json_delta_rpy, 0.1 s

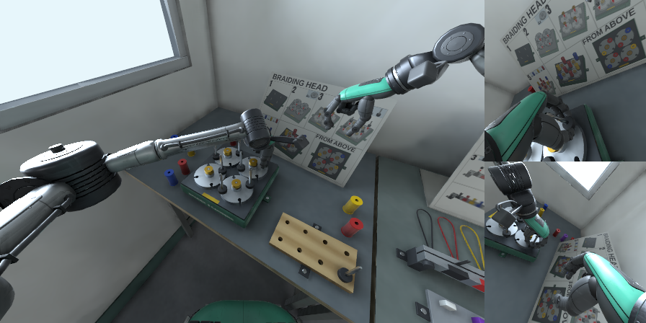R 537 -259 220, -1 0 -100, 70 71 -1, 37, tips 15 21 124, 24 73 125, 6 73 125, -10 40 66, -21 39 59. L 544 -67 79, 0 0 -100, -95 32 0, 19, tips 15 -30 124, 24 -65 125, 6 -64 125, -10 -42 56, -22 -42 51. Base. Head 1 36. Camera 155 1 468, 71 1 -71, 2 -100 0

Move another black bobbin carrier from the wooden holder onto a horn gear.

{"left": {"grip": 0.04, "thumb": {"thumb_x": -0.9, "thumb_y": 12.0, "thumb_z": 5.0}, "index": {"index_x": 1.5, "index_y": -6.9, "index_z": 2.4}, "middle": {"middle_x": 0.2, "middle_y": -4.8, "middle_z": 2.1}}}
